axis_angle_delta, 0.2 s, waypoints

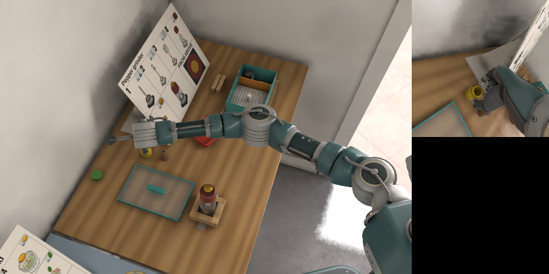R 594 -587 59, 1 1 -100, -4 -100 -1, 23, tips 15 20 124, 15 74 125, 6 43 74, -10 41 66, -22 39 59. Base. Camera 570 196 1205, -13 -55 -82, -97 23 0

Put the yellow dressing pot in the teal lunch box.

position: 0.0 0.0 -0.5; rotation: 0.04 0.54 0.84 0.7; gripper: 2.0; thumb: 0.0 0.3 0.0; index: 0.0 -0.3 0.0; middle: -0.1 0.0 0.0; ring: 0.0 -0.1 0.0; little: 0.0 0.0 0.0
base: 0.0 0.0 0.1
